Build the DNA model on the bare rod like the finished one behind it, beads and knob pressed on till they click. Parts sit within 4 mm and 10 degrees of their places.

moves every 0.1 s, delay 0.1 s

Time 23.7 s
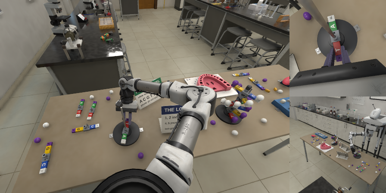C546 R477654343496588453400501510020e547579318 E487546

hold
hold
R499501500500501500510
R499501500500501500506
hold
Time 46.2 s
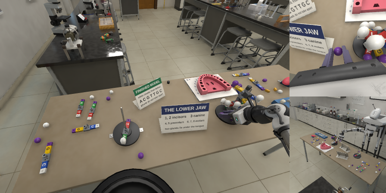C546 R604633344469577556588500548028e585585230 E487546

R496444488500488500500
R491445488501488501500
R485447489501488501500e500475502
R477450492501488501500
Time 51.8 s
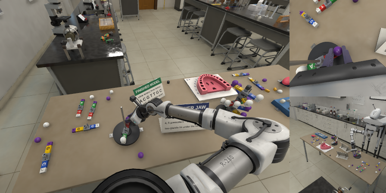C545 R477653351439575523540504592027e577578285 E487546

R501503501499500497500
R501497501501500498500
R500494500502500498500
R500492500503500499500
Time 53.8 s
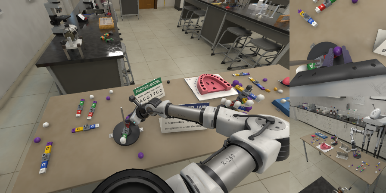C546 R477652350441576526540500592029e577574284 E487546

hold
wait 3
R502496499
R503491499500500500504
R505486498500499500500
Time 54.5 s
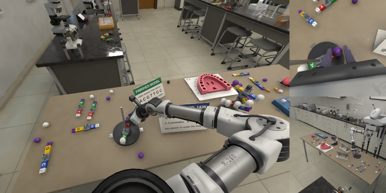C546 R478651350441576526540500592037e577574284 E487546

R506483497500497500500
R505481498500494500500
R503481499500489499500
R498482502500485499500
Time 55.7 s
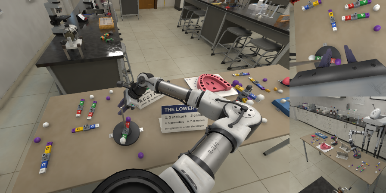C546 R466635352440579487480501598041e568578298 E487546

R464498488501480499500
R462498485501480498500
R460499483501480498500
R459500481501480498500
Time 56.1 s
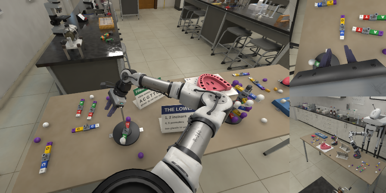C546 R451634347448580471453500588041e555579311 E487546

R459500480501480499500
R459500479501480499500
R458502479502480499500e456496523
R458503479502480499500e453498521
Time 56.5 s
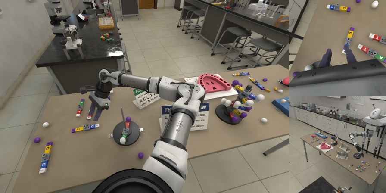C546 R433634339460582459429501571041e539579323 E487546

R459503479502480499500e449501519
R460504479501481499500e448502516
R460505479501481499500
R461506480502480500500
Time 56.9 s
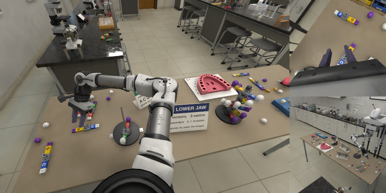C546 R416636331474583451412501548041e518579331 E487546

R462506481502480500500
R463507482502480500500
R464508482501480500500
R465510483501480500500
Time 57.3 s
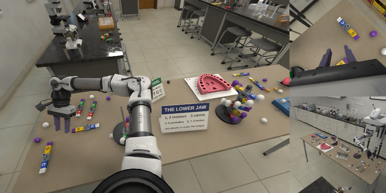C546 R400638324489585448402500521041e496580333 E487546

R466511484502480500500
R468512485502480500500
R470512486502481500500
R476513488502484501500
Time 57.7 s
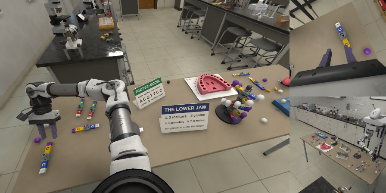C546 R387643317505586448400501492041e473583330 E487546

R483513491501487501500
R491511494501491500500
R496508497501494500500
hold
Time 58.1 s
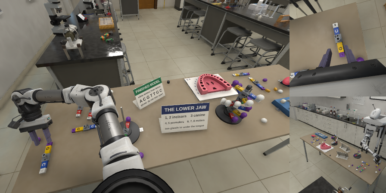C546 R380647314513586452403501475041e460585325 E487546

hold
hold
R500500500
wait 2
R499503499
R498507498
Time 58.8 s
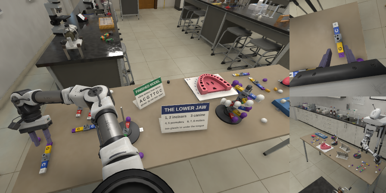C546 R380648314514587452404501474041e459585325 E487546

R498513497
R498519497
R498522498499500501500
R498522499
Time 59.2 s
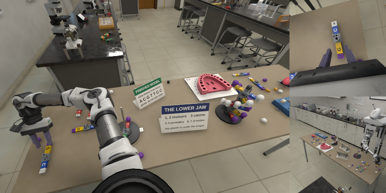C546 R379653313514587452404501474041e458588324 E487546

R500516499
R500510499
R500504501
R500502501
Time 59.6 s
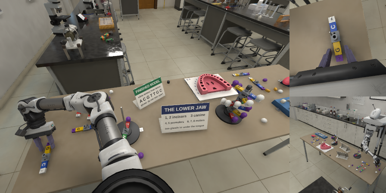C546 R379660313513586451404500474041e457592323 E487546

hold
R500500500500500500460
hold
hold
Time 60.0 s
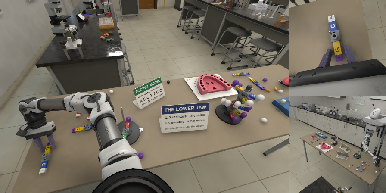C546 R379660313513586451404500474041e457592323 E487546

hold
hold
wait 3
R500495500
R501489500
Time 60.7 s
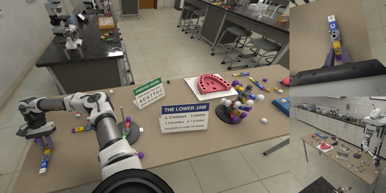C546 R379660313513586451404500474021e457592323 E487546

R505480502500499500500
R511472504500498500500
R522465508500497500500e521477512
R532462511500497500500
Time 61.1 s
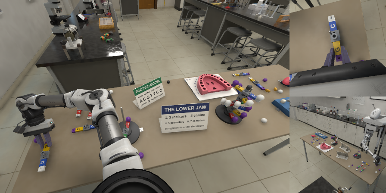C546 R381653313513587452404499472021e460588325 E487546

R540462514500497500500
R544464515500496499500
R545465516499496499500
R546466516499496500500
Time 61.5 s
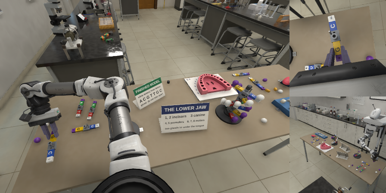C546 R396638318515587453405499468021e474578331 E487546

R547468517500497500500
R548469517500496500500e541480503
R548469517499496499500e539468499
R548470517499496499500e538465496
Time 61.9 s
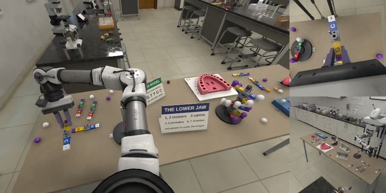C546 R416625325518587454407499463021e492571333 E487546

R548471517500497500500e538462492
R549472517500497500500e537467490
R550473517500497500500e537476489
R550474517500496500500e536484489
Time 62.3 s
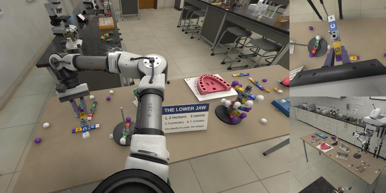C546 R436613331520587454409499459021e508557330 E487546

R550475518500496499500e535488488
R551477518500497499500e533488487
R551480518500497500500e533489485
R550483518500497500500
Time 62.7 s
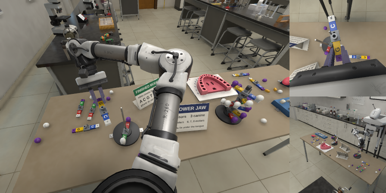C546 R457603338522587455411500455021e524551325 E487546

R544488516500497500500
R536494513500497499500
R522502507
R509508503
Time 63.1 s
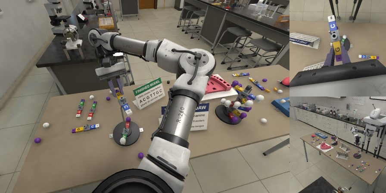C546 R475597344524587456413499451021e535549320 E487546

hold
R500503500
hold
hold
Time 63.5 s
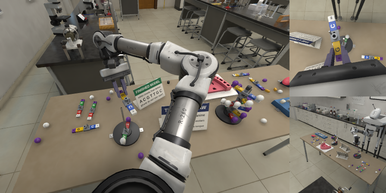C546 R478600345525587457413500450021e536550320 E487546

hold
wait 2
R496500498
R491501496499499500500
R486505494
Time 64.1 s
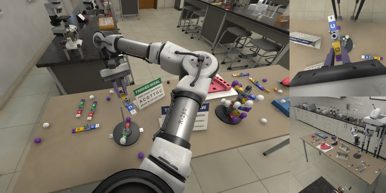C546 R477600345525587457413500450021e536550320 E487546

R483509493499500499500e490501505
R488512494e492498503
R494512497e495496501
R499514499e498494499
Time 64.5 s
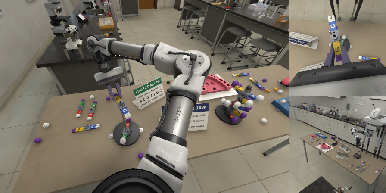C546 R472603342526586456413500450021e532551322 E487546

R500517500e498498500
R500525500e500509503
R500534500e501517505
R500545500e501522506
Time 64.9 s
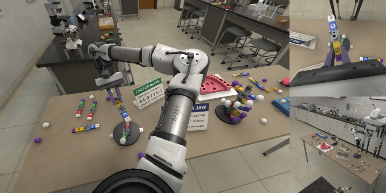C546 R471610342526586456414500450021e531551322 E487546

R499550500e499525507
R499552500e498527507
R499551500e498527506
R499544500e497523505
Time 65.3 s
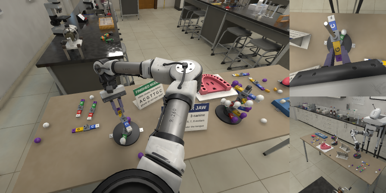C546 R471630342526586456414500450021e531561325 E487546

R499535500
R499525500
R499517500
R499511500
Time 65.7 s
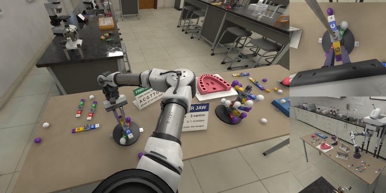C546 R471645342526586456414500449021e530569326 E487546

R499508500
R499504500
R499501500
hold
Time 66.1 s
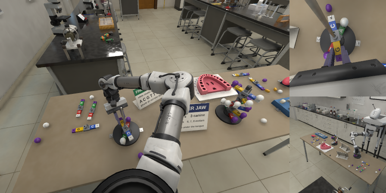C546 R472649342526586456414500449021e529571327 E487546

hold
R499500500500501501510
R499500500500501501506
hold
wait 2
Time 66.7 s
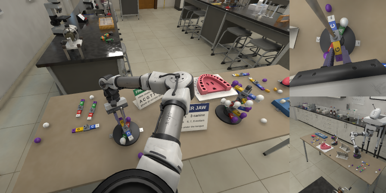C546 R471649342526586455414500450030e530571327 E487546

hold
hold
hold
hold
R499495501
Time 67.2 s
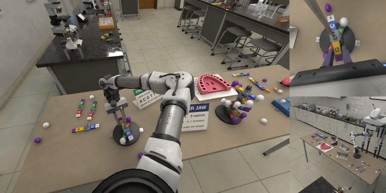C546 R471649342525586455413500450027e530571327 E487546

R498490503500500500521
R495482506
R490476507501501500500
R479474505501503500500
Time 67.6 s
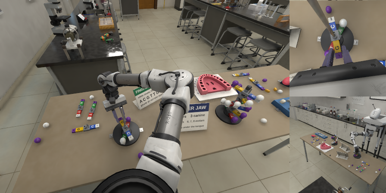C546 R470644344525586455413500450027e529569327 E487546

R467478501502505501500
R454486496502506501500
R447491493502506501500
R443496490502506501500e462500509
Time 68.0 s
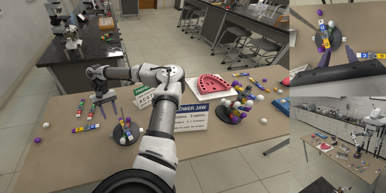C546 R455636344521587456410500456048e521566329 E487546

R443499488502505501500e461499507
R443500487502505501500
R443501488503506501500
R443501488503506502500
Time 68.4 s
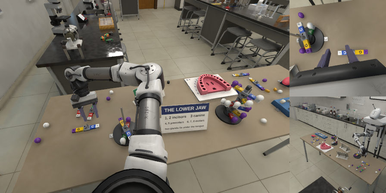C546 R431635340517589458407500463048e505567332 E487546

R443502488502506502500
R443503488502505501500
R443504488503505501500
R443505488503506501500
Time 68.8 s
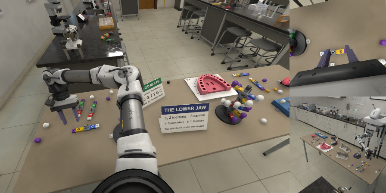C546 R407636335512591460404500471048e486569332 E487546

R444507488502506501500
R444509488502506501500
R444511488503505501500e449507482
R446513488503505501500
